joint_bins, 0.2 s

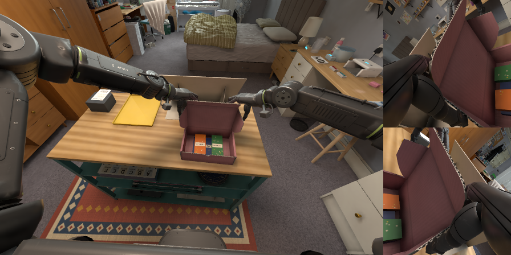R joints 86 57 -92 101 92 -36 -6, 560 -161 1007, 15 16 -98, 65 73 22, 73, tips 13 -4 104, 18 82 106, 3 82 105, -10 82 102, -23 82 89. L joints 119 23 -143 93 8 8 108, 575 39 1008, 13 -19 -97, -55 81 -23, 73, tips 12 4 105, 18 -82 105, 3 -82 106, -10 -82 102, -23 -81 89. Torso joints 735. Base. Camera 117 3 1404, 66 3 -75, 5 -100 0

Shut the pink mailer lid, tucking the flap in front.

127 129 125 136 115 131 142 231 128 128 128 128 128 128 128 128 128 128 128 128 128 128 128 126 127 130 136 128 118 127 231 128 128 128 128 128 128 128 128 128 128 128 128 128 128 128 128 128 128 128
